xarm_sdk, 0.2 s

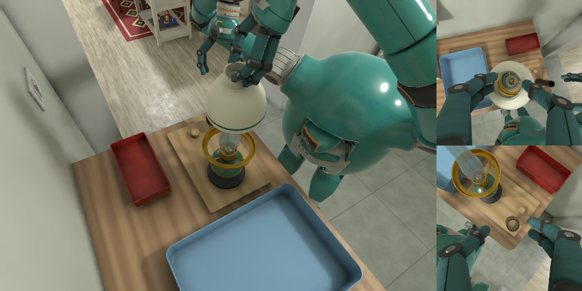R 252 -348 263, 35 10 -93, 28 -96 0, 65, tips 0 -42 146, 12 41 146, -12 41 147. L 394 -202 428, 33 -26 -91, -64 -77 -1, 43, tips 0 30 145, 12 -27 146, -12 -33 147. Base. Camera 744 -2 721, -49 -33 -81, -59 80 3
right.set_servo_cartesian([251.6, -347.9, 262.7, -179.9, -21.1, 16.1])
right.set_gripper_position(439)
right.move_thumb(0.0, -41.7, 145.6)
right.move_index(11.5, 40.7, 146.5)
right.move_middle(-11.5, 40.6, 146.5)
left.set_servo_cartesian([394.0, -202.1, 428.3, -179.1, -24.7, -40.3])
left.set_gripper_position(290)
left.move_thumb(0.0, 30.2, 145.4)
left.move_index(11.5, -26.8, 146.5)
left.move_middle(-11.5, -32.9, 146.8)
base.move(0.0, 0.0, 0.0)

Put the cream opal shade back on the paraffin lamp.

right.set_servo_cartesian([239.1, -362.7, 253.6, -179.6, -20.1, 15.9])
right.set_gripper_position(443)
right.move_index(11.5, 41.3, 146.5)
left.set_servo_cartesian([389.3, -209.8, 406.3, -179.4, -24.9, -40.3])
left.set_gripper_position(191)
left.move_thumb(0.0, 15.3, 141.4)
left.move_index(11.5, -21.9, 145.5)
left.move_middle(-11.5, -15.2, 142.1)
base.move(0.0, 0.1, 0.0)
